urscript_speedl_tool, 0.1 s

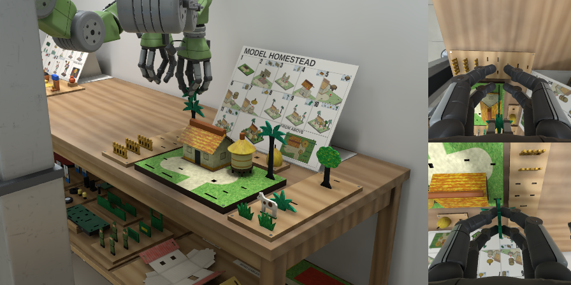R -57 359 1350, -3 100 3, -69 -4 73, 0, tips 18 -8 145, 18 7 146, -18 8 145, -18 -7 146. L -165 349 1460, 0 100 -1, 72 0 69, 12, tips 18 14 147, 18 -14 147, -18 -14 147, -18 14 147. Base. Camera 535, 0 35 93, 100 0 0

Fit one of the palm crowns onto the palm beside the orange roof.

speedl(in_tool([0.006, -0.010, 0.020, 0.12, -0.01, 0.09]), a=5) # right
rq_move(255) # right
set_thumb([0.000, 0.000, 0.000]) # right
set_index([0.000, 0.000, 0.000]) # right
set_middle([0.000, 0.000, 0.000]) # right
set_ring([0.000, 0.000, 0.000]) # right
speedl(in_tool([0.000, 0.000, 0.000, 0.00, 0.00, 0.00]), a=5) # left
rq_move(231) # left
set_thumb([0.000, 0.000, 0.000]) # left
set_index([0.000, 0.000, 0.000]) # left
set_middle([0.000, 0.000, 0.000]) # left
set_ring([0.000, 0.000, 0.000]) # left
set_base([0.000, 0.000, 0.00])
